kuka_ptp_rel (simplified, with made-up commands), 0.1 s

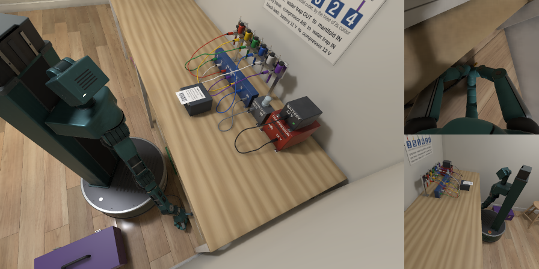R joints 41 17 33 54 -33 25, 429 -277 18, 33 -56 -76, -56 -76 33, 0, tips 0 -11 148, 1 1 144, -10 6 149. Torso joints 95. Base. Camera 441 -420 1432, 3 55 -84, 99 9 9

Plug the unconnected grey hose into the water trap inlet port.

GRIP(16.5)
SET_thumb({thumb_x 0.0, thumb_y 2.6, thumb_z -1.3})
SET_index({index_x -3.0, index_y -1.5, index_z -2.8})
SET_middle({middle_x 2.6, middle_y -1.6, middle_z -2.8})
